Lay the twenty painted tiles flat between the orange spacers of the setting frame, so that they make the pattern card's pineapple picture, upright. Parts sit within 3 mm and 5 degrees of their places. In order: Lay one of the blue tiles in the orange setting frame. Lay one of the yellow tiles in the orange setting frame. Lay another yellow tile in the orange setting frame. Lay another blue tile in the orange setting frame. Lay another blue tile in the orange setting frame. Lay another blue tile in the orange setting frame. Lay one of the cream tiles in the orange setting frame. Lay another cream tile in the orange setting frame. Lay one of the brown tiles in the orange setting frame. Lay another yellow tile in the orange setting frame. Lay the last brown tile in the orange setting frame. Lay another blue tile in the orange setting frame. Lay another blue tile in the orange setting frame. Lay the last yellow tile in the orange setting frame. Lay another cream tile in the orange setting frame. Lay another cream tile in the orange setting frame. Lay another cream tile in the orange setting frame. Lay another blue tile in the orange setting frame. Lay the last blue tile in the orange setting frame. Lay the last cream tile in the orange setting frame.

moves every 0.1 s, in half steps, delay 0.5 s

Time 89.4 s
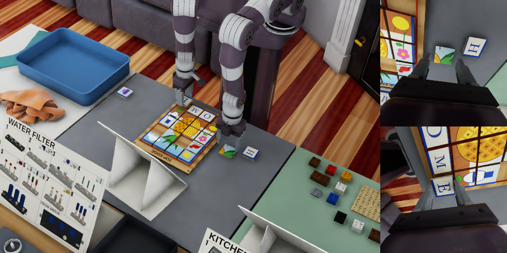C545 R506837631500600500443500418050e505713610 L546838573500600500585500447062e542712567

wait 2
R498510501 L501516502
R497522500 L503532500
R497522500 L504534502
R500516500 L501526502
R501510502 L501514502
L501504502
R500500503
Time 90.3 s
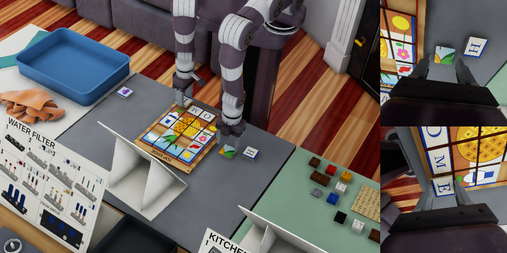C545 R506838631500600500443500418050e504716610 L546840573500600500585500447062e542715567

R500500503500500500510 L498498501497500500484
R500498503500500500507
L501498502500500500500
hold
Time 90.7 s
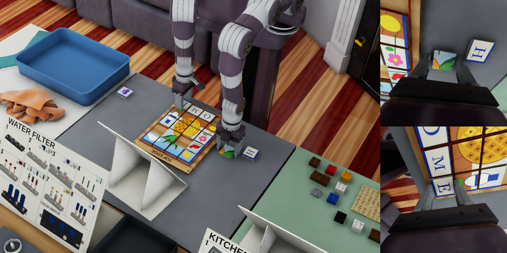C545 R506842630500600500443500418050e504719610 L546845573500600500585500447062e542719567

hold
hold
L500496503
R498490501500498500500 L497482502
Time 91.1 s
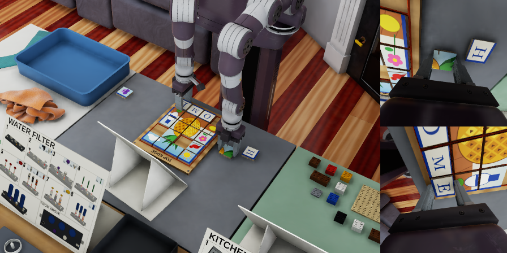C545 R506842631500600500443500418050e504719610 L546846572500600499585499447050e542719567

R491480504500492500505 L492464503500506500500
R462476515498470501500 L473456507500530500500
R429478529498448501500 L452456512500556500500
R402484538500430500500e355490538 L431468517502574499500
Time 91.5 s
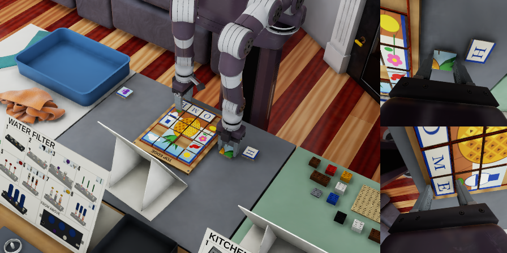C545 R506842631500600500443500418057e504719610 L546846572500600499585500447050e542719567

R385490546500416500500e337492561 L420480518502586499500
R379496548501410502500e344492585 L418492520500592500500
R381500546501412504500e364494595 L418498520501592502500
R382504545501412504500e388492601 L420502518501592502500e478502524
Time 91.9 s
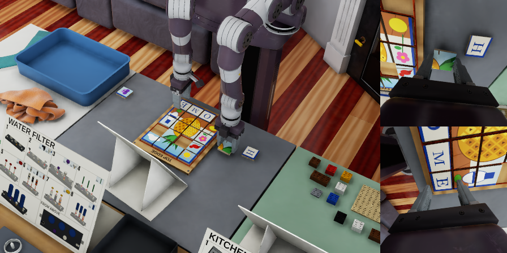C545 R500838633500600500457499410062e492715612 L542838573500600499575500434050e538711571

R385506546502412503500 L423504516501590502500e462514540
R394506541502422503500 L430506516500580500500
R411504534501436502500 L442504515501566502500
R444502521501458502500 L465502510500544503500
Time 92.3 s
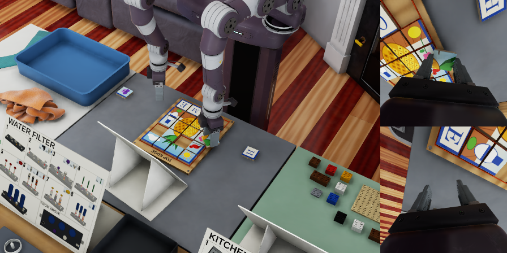C545 R478836641501600499510499401062e465713624 L527835577500600499528499404050e529708579

R473498510502478503500 L485500503500522503500
R492498503 L496500501
R500498500501498502500
L503498500500500500500
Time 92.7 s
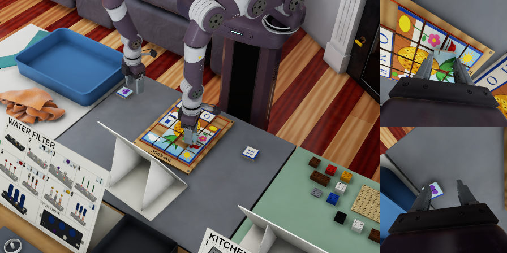C545 R451838651501600499571499430062e441712649 L508836581501600500457500410050e520711589

hold
hold
hold
hold
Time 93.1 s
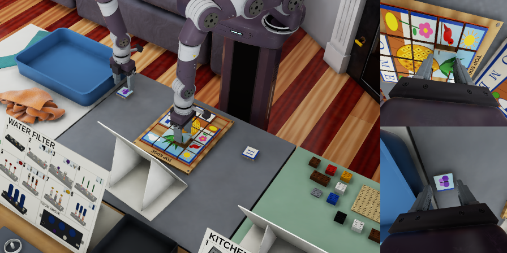C545 R445838653500600500581500442062e440711652 L504836582500600500443500417050e519712590

hold
R503498498 L504498499
hold
hold
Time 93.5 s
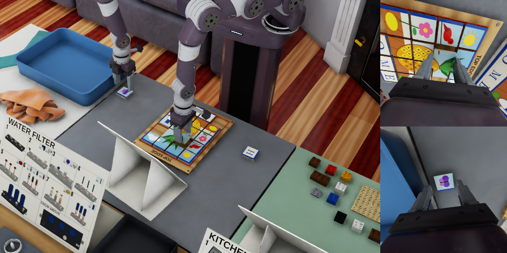C545 R445838653500600500581500442062e440711651 L504836582500600500443500418050e519712591

hold
hold
hold
hold
R503514500 L503510498
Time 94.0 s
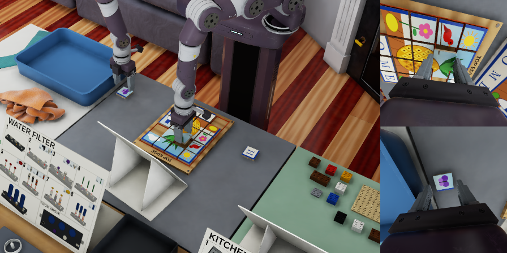C545 R445838653500600500581500442062e441711651 L505836582500600500444500417050e519712590

R502530499500498500500 L503520498
R500532497 L503520498
R502524499 L502516499498500501500
R503514500 L503508500
L503502500
R503500500 L503500500
R503498500501500502484 L503500500500500500510
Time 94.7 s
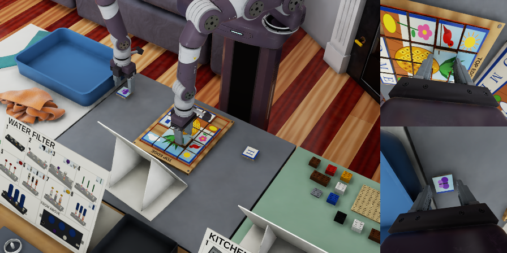C545 R445842653501600500582500442062e440717651 L505839581500600500443500418050e519715590

L503498500500500500507
R503498500500500500500
hold
R503496500
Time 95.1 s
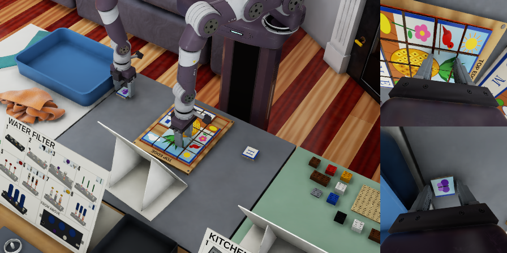C545 R445845652500600500582500442062e440719651 L505841581500600499443499418050e519717590

R502480499500502500500 L503490500
R507464493500508500500 L512482499500500500505
R526456464500528500500 L543476494500498500500
R548458433500552500500 L575476488
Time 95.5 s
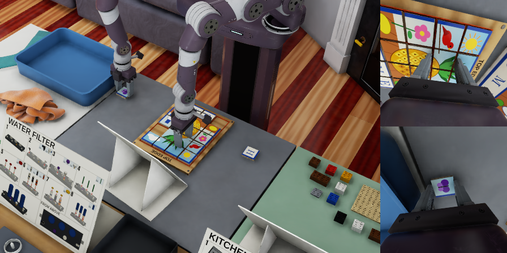C545 R445845652500600500582500443050e440719650 L505841581500600499443499418057e519717590

R564468407500572500500 L602482481501496502500
R573480396497584500500 L616490480500496500500
R574490390497588500500 L624496480499496498500
R574498390497590500500 L624498480
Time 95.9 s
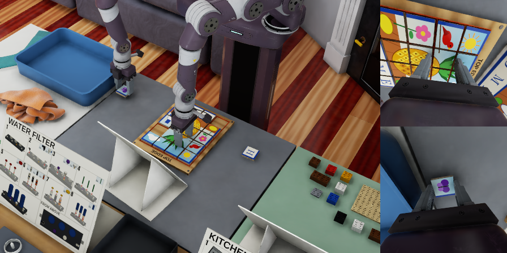C545 R446841651500600500578500438050e443713646 L507839581500600499444499417062e521713588

R575504389497590500500 L624502480500496497500
R574506390496588498500 L620508482
R565506402496578498500 L607508485499496498500
R552504418497566500500 L592504488
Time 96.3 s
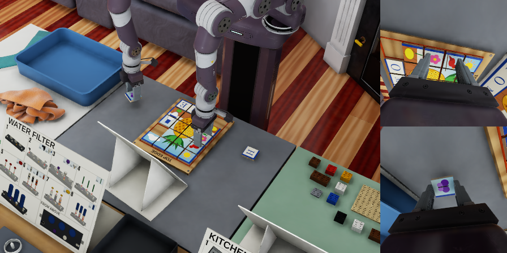C545 R460835630499600501534501406050e461708626 L529836577499600500446499416062e532709576

R534500444497544500500 L559502492499498498500
R517498468500522500500 L528500497
L510498500
hold
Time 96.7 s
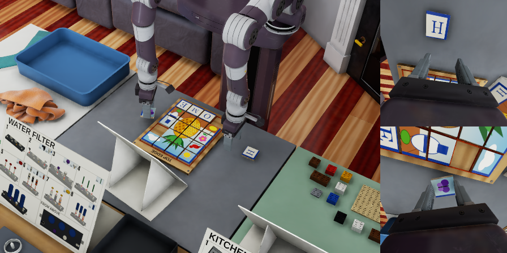C545 R476836607500600500469500405050e481710613 L555837572499600500448500415062e553712561

R500500500498500501500
hold
hold
R500498503
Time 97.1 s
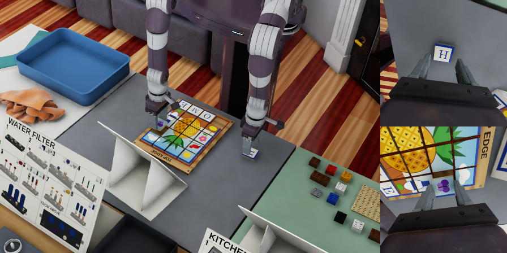C545 R483836597500600500444500417050e486711609 L566838570499600500449500414062e562713557

hold
hold
L498498504
hold
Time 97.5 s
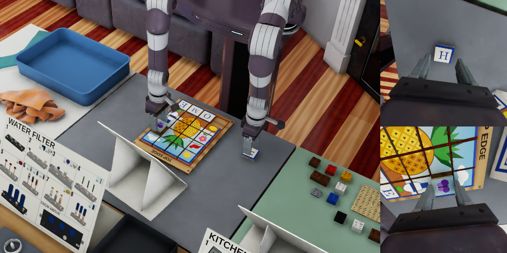C545 R483836596500600500444500417050e486711609 L567838570500600500449500414062e562713558

hold
hold
hold
hold
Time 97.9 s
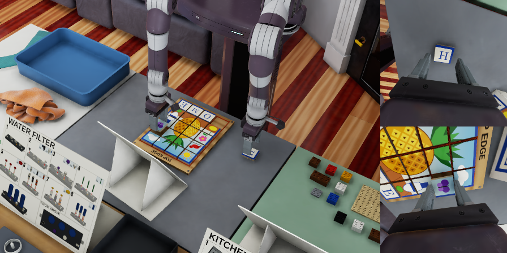C545 R483836596500600500444500417050e486711609 L566838570500600500449500414062e562713558

hold
hold
hold
R498498504
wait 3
R501510502 L503516500
R501522502500502500500 L504534499
